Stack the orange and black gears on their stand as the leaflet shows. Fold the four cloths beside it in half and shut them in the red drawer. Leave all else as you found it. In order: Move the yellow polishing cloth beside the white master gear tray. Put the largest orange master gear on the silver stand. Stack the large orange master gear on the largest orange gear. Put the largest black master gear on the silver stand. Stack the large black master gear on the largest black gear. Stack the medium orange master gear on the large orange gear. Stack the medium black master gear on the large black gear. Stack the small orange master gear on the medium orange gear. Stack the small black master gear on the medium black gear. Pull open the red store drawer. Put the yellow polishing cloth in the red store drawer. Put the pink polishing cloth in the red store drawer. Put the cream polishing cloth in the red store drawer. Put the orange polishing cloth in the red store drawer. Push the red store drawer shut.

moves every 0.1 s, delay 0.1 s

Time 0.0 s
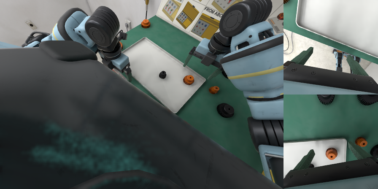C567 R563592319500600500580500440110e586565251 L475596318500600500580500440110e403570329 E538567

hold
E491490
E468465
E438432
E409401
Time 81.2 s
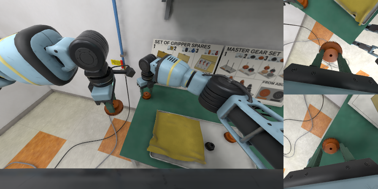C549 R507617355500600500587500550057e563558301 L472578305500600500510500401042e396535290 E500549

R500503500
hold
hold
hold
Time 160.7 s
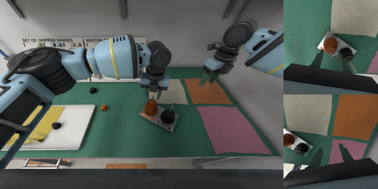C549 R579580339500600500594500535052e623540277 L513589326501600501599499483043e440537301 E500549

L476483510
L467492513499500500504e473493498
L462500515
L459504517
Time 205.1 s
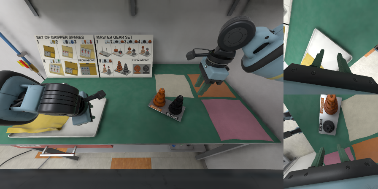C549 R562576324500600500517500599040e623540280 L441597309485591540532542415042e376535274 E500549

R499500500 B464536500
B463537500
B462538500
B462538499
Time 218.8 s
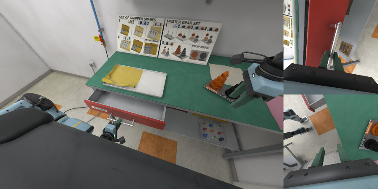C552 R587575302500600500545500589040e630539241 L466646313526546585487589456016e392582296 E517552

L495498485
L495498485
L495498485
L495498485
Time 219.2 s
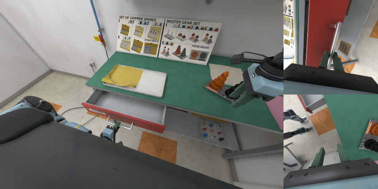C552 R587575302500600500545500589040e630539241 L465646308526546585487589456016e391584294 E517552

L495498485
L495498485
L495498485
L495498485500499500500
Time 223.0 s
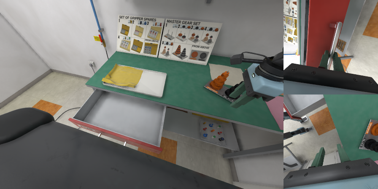C552 R587575302500600500545500589040e630539241 L457647281525544586487590458016e389595282 E517552

L498500493
L498500493
L498500492
L498500492
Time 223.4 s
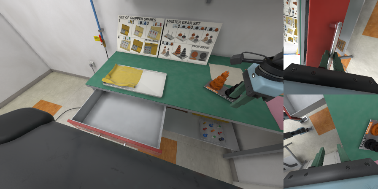C552 R587575302500600500545500589040e630539241 L456647278525544586487590458016e389596281 E517552

L498500492
L499500492
L499500493
L499500492
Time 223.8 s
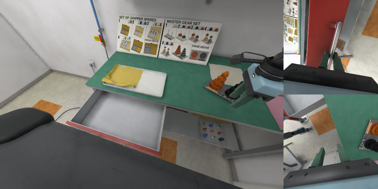C552 R587575302500600500545500589040e630539241 L455647276525544586487590458016e389597279 E517552

L498500492
L498500492
L499500493
L499500493
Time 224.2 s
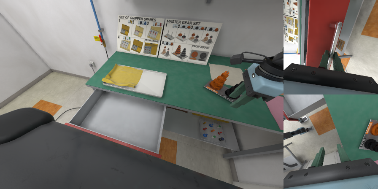C552 R587575302500600500545500589040e630539241 L455647274525544586487590458016e389598278 E517552

L499501492
L499501492
L499501492
L499501492
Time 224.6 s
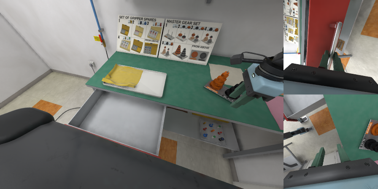C552 R587575302500600500545500589040e630539241 L454647271525544586487590458016e389599277 E517552

L499501492
L499501492
L499501492
L499501492
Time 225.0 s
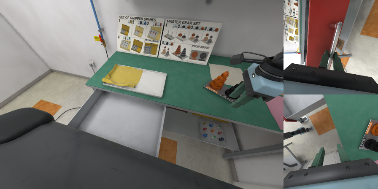C552 R587575302500600500545500589040e630539241 L453647269525543587487590458016e389600275 E517552

L499501492
L499501492
L499501493
L500501494
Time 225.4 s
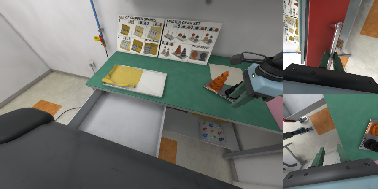C552 R587575302500600500545500589040e630539241 L453647267525543587487590459016e389601274 E517552

L500501495
hold
hold
hold
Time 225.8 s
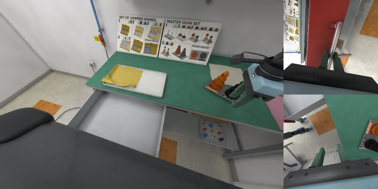C552 R587575302500600500545500589040e630539241 L452647266525543587487590459016e389601273 E517552

L500500500500500500500
hold
hold
hold
L500500500500500500524
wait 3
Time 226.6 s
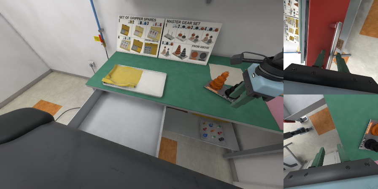C552 R587575302500600500545500589040e630539241 L452647266525543587487590459040e389601273 E517552

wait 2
R499501501 L499498495499500500500
R499501502 L497496490e493500490
R497502504 L491492487e485496485
R496502505500499500500 L484489487499500500500e477489484
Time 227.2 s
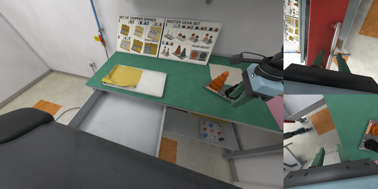C552 R586576303500600500545500589040e630539242 L452646264525544586488590458040e388601271 E517552

R494503507 L475487492e473480490
R494503508500499500500 L467486498e472471499
R494504509500499500500 L462487505499501500500e469461504
R494504508 L458488511e466451504
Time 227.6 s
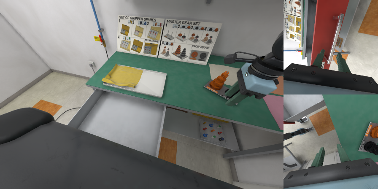C552 R584577306500600500544500590040e629539245 L442641260525545586487589457040e377593267 E517552

R493504508500499500500 L457488513499500500500e466444500
R493503508 L457487513499500500500e469439494
R494504508500499500500 L459487514498500500500
R494504508500499500500 L460486516497500501500
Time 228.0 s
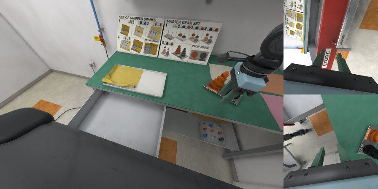C552 R581578309500600500543500590040e626540248 L423635265526547584487588455040e363570267 E517552

R494503508500499500500 L462483518497500501500
R494504508500499500500 L464481520497500501500
R494504508 L465481522496500501500
R494504508500499500500 L466481523495500502500
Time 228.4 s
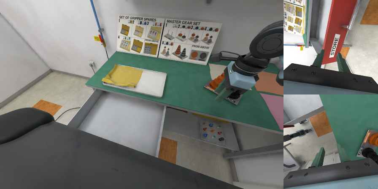C552 R579580312500600500542500591040e624540252 L406628273526551582485586451040e355538253 E517552

R494503508 L472482524495500502500
R493503508501499500500 L479483527495500502500e511461479
R493503509501499500500 L490487532495501501500e509474486
R494503508500499500500 L501490536496501501500
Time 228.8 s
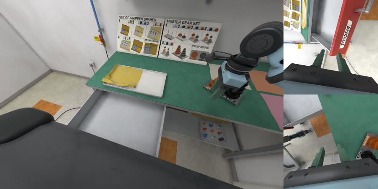C552 R576581316500600500540500592040e621541255 L394621283524558578483582445040e358515241 E517552

R494504509500499500500 L511494538496500501500
R494504509500499500500 L517495540496500501500
R493504508500499500500 L520495541496500501500
R493504508500499500500 L520495541496500502500
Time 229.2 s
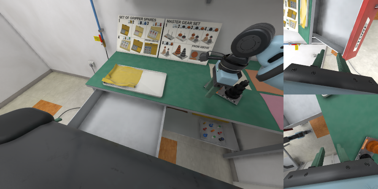C552 R573583320500600500539500592040e618542258 L397617300524563574482578440040e359511241 E517552

R494504508500499500500 L521496539496500502500
R494503508500499500500 L523496536495500502500
R495503507500499500500 L526495531494500502500
R495503507 L529495526494500502500
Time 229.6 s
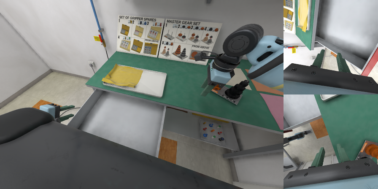C552 R571585323500600500538500593040e615542261 L406615317522568570480573435040e359514252 E517552

R495504507500499500500 L530495521493500502500
R495503507 L531495518493500503500e506508527
R495503506500499500500 L531496516493500503500e502518522
R495502505 L529496514493501502500e498527515
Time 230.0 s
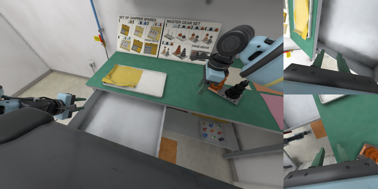C552 R568586326500600499536501593040e612543264 L419613327519576562478565428040e362515265 E517552

R495502505 L527495514494501502500e493539509
R496502505501499500500 L526495513495500502500e491561504
R497502505 L522496511495500502500e492579497
R497501504 L516497510496500501500e500585494
